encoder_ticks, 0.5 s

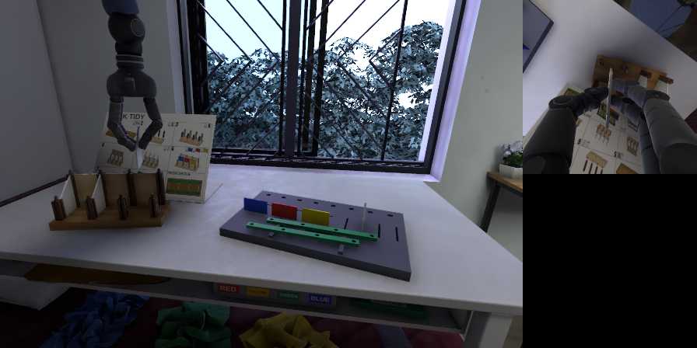R joints 109 29 -112 112 -71 12 45, 687 -79 222, -3 2 -100, -61 79 4, 0, tips 0 -12 176, 15 11 178, -15 10 178. Torso joints 728. Base. Camera 147 -626 367, 89 34 -31, 36 -93 1
3289,2374,769,3327,1244,2187,2556,0,0,-12,176,15,11,178,-15,10,178,728,0,0,2048

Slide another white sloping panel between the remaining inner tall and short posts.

3266,2329,790,3325,1247,2169,2731,0,0,-8,175,15,8,177,-15,6,176,727,0,0,2048
